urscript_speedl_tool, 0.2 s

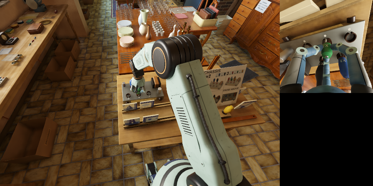R -8 665 505, 2 100 3, -80 0 61, 24, tips 0 -18 146, 18 10 145, -17 10 145. Base. Camera 770, 0 81 59, 100 0 0

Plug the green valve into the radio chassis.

speedl(in_tool([0.004, 0.001, 0.024, 0.00, 0.00, 0.00]), a=5)
rq_move(240)
set_thumb([0.000, 0.000, 0.000])
set_index([0.000, 0.000, 0.000])
set_middle([0.000, 0.000, 0.000])
set_base([0.000, 0.000, 0.00])
